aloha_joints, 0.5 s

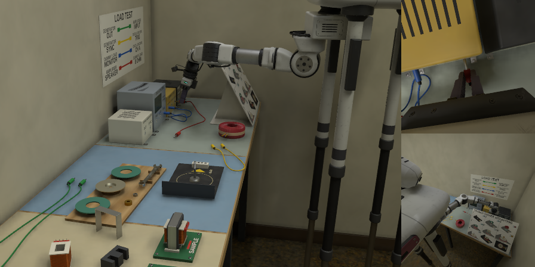R joints 12 92 105 68 -82 -73 -76, 746 -454 48, 27 -3 -96, -11 -99 0, 14. Torso joints 672. Base. Camera 516 1756 640, 6 -94 -33, -100 -7 1
[0.210, 1.607, 1.824, 1.188, -1.429, -1.280, -1.335, 0.12, 0.672, 0.000, 0.000, 0.000]

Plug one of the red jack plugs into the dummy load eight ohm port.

[0.240, 1.591, 1.820, 1.081, -1.444, -1.268, -1.255, 0.00, 0.673, 0.000, 0.000, 0.000]
